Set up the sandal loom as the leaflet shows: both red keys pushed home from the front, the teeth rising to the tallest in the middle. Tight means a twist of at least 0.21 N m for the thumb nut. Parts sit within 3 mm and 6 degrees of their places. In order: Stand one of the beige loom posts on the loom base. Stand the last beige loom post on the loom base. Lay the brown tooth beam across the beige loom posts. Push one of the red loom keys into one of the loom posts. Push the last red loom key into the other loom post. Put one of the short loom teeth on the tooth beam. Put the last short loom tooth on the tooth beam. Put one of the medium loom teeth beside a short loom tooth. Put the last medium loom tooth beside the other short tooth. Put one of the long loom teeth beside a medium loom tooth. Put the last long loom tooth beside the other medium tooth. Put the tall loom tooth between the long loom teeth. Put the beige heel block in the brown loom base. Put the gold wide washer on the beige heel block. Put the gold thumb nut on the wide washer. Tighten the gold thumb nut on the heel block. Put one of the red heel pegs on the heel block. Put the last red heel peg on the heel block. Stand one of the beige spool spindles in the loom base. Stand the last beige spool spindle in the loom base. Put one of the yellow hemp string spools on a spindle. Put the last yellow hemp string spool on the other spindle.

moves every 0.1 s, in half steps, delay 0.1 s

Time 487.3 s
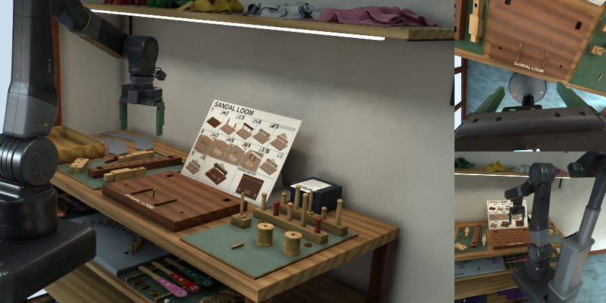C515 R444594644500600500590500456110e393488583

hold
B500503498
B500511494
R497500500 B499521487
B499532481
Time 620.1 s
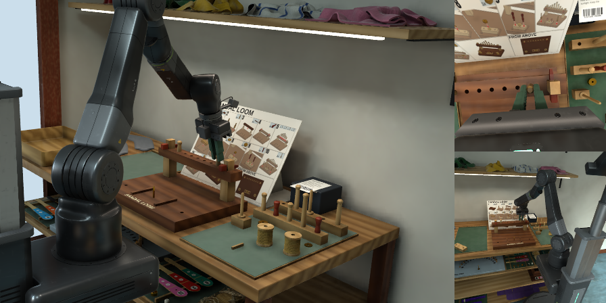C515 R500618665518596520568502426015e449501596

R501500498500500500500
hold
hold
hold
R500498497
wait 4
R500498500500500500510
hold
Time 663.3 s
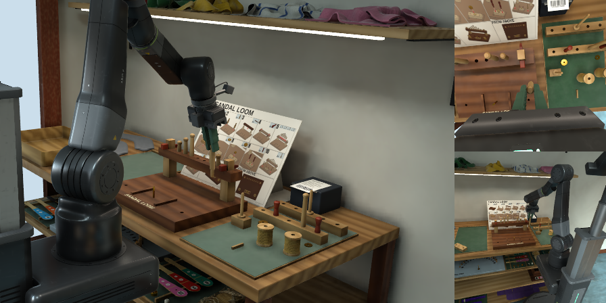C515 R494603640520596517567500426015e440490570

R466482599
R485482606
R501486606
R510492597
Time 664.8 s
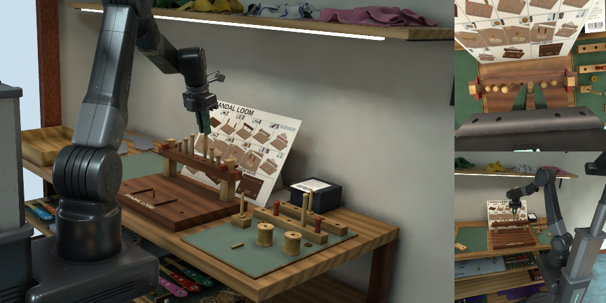C515 R489601678519597518567500426015e442500595

hold
hold
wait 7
R499500494
R498504493
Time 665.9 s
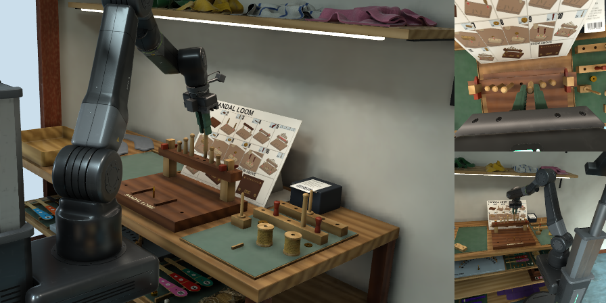C515 R489601677519597518567500426015e442499594

R498506493502500501500
R498508496
R500510497
R500510497
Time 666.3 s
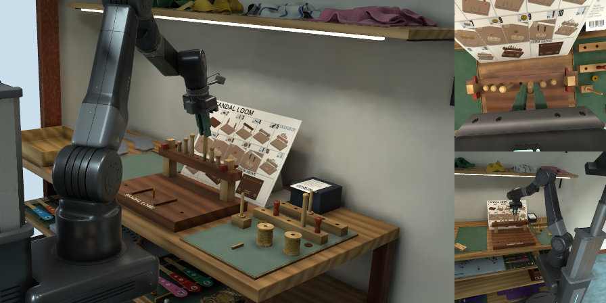C515 R489603677518597518567501426015e442499594

R500510497
R500508497
R500508497
R500510497
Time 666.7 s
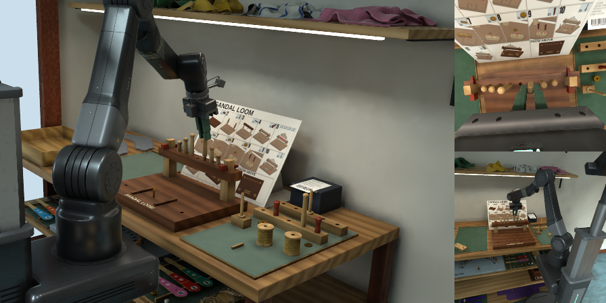C515 R489605677518597518567501426015e443500595

R500510497
R500508497
R500508497
R500510497
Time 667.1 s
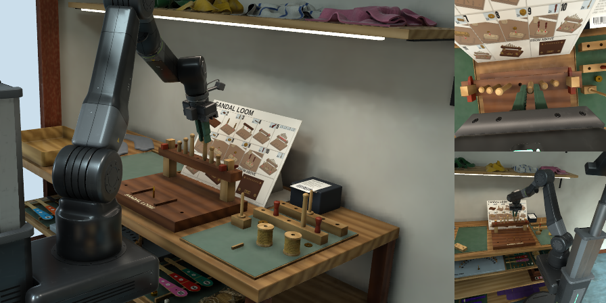C515 R489607677518597518567501426015e443501596

R500510497
R500506497
hold
hold
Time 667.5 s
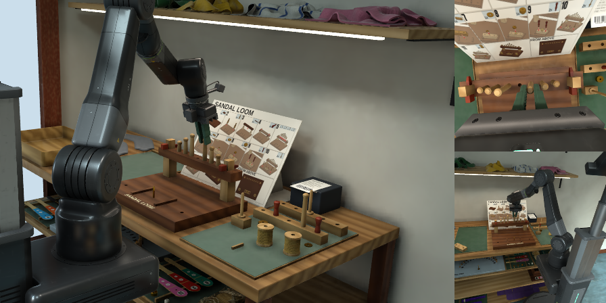C515 R489609677519596519567501426015e443501597

R501498498500500500500
hold
hold
hold
R500498497500500500510
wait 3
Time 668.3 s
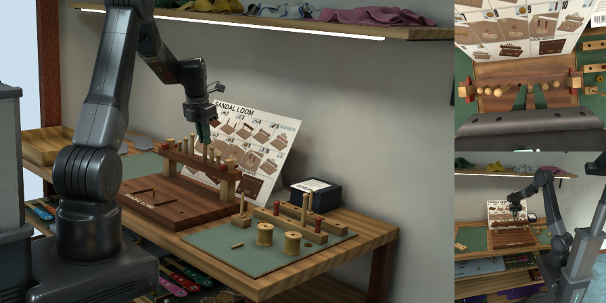C515 R489609677518597518567501426015e443501597

hold
hold
R498494496
R493476492
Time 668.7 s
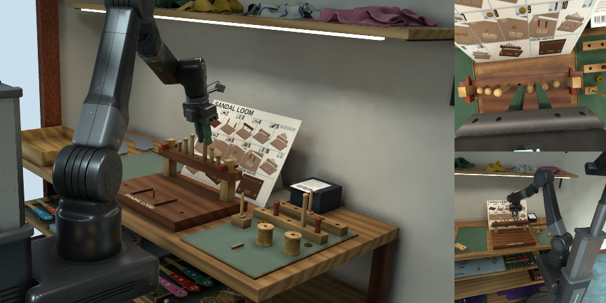C515 R489609677518597518567501426025e443501597

R495456484
R510440467
R532442451500500500506
R558458436
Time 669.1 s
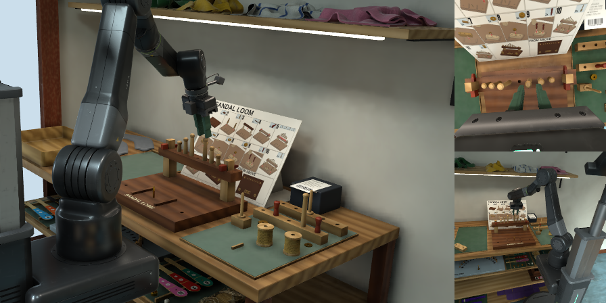C515 R490599672519597518568501426025e442497588

R575478426
R583494422
R583506422
R585514423
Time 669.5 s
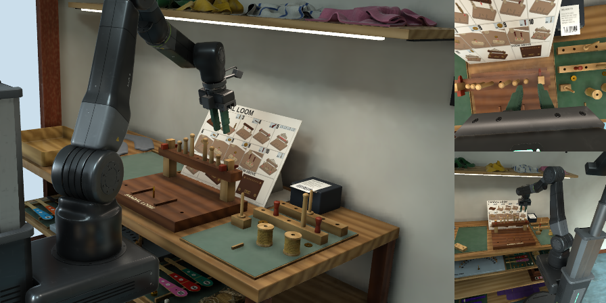C515 R504595659518597518568501426031e446495582

R585518423
R582524424498500499500
R579528424
R581532425
